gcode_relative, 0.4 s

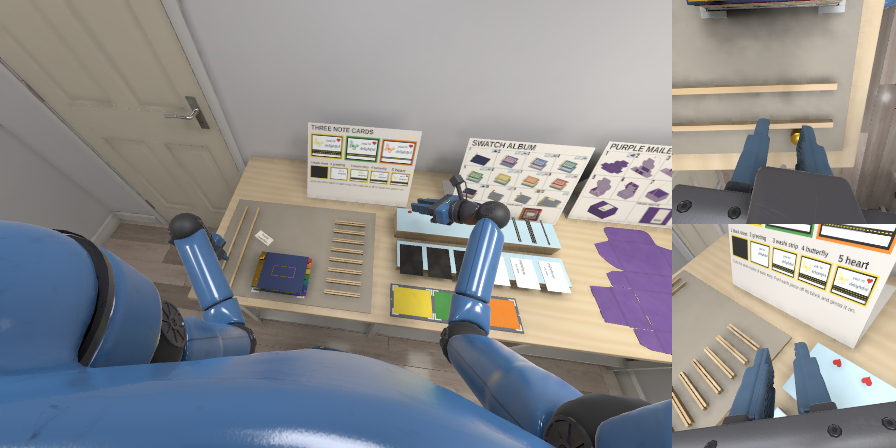R 630 -151 197, 46 67 -58, 78 -62 -10, 22. L 356 457 78, 0 0 -100, -99 15 -1, 29. Base. Head 11 57. Camera 99 14 843, 53 11 -84, 20 -98 0

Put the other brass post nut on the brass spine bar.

T2 G91 G1 X-15.1 Y32.2 Z-25.1 A0.1 B0.4 C10.5 S29.0
